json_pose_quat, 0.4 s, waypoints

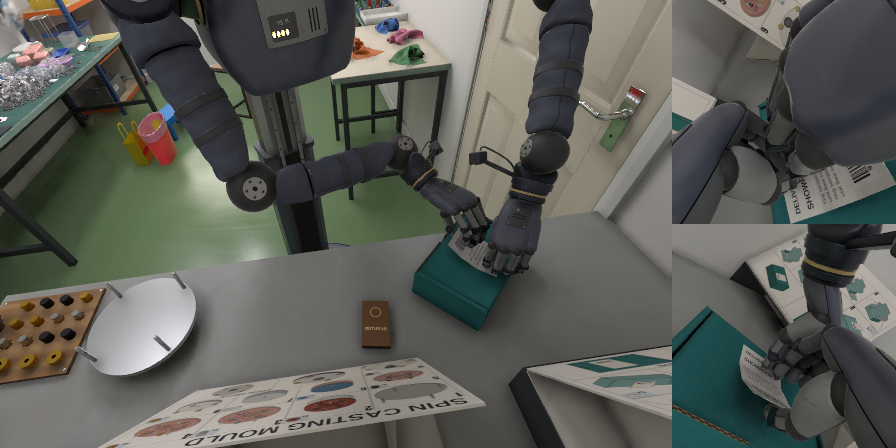R 454 169 109, 45 1 -89, 85 29 44, 31, tips 15 24 124, 21 69 125, 4 70 125, -12 70 122, -27 72 110. L 519 180 89, -2 4 -100, -49 87 4, 8, tips 15 -35 125, 21 -58 126, 4 -58 126, -13 -59 122, -28 -61 109. Base. Camera 733 -257 634, -63 30 -71, 50 86 -9
{"right": {"position": [0.454, 0.169, 0.109], "rotation": [0.186, 0.580, 0.780, 0.141], "gripper": 0.031, "thumb": [0.015, 0.024, 0.124], "index": [0.021, 0.069, 0.125], "middle": [0.004, 0.070, 0.125], "ring": [-0.012, 0.070, 0.122], "little": [-0.027, 0.072, 0.110]}, "left": {"position": [0.519, 0.180, 0.089], "rotation": [0.004, 0.251, -0.968, -0.022], "gripper": 0.008, "thumb": [0.015, -0.035, 0.125], "index": [0.021, -0.058, 0.126], "middle": [0.004, -0.058, 0.126], "ring": [-0.013, -0.059, 0.122], "little": [-0.028, -0.061, 0.109]}, "base": [0.000, 0.000, 0.000]}

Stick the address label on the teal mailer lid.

{"right": {"position": [0.432, 0.161, 0.118], "rotation": [0.187, 0.580, 0.780, 0.143], "middle": [0.004, 0.069, 0.125], "little": [-0.027, 0.073, 0.110]}, "left": {"position": [0.518, 0.181, 0.083], "rotation": [0.006, 0.250, -0.968, -0.026], "gripper": 0.012, "index": [0.022, -0.063, 0.127], "middle": [0.004, -0.062, 0.127]}}
